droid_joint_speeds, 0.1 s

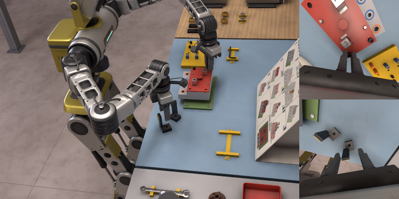R joints 87 56 -89 125 -92 90 39, 355 -195 970, 0 0 -100, 51 -86 0, 50. L joints 101 26 -107 85 -79 79 98, 493 107 973, 0 0 -100, -66 75 0, 12. Torso joints 436. Base. Camera 670 -1291 2017, -24 72 -65, 97 22 -12

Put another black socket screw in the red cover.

[0.00, 0.01, 0.00, 0.01, 0.00, 0.00, 0.00, 0.54, -0.09, 0.02, 0.15, 0.03, -0.09, 0.10, -2.17, 1.00, 0.000, 0.000, 0.000, 0.00]
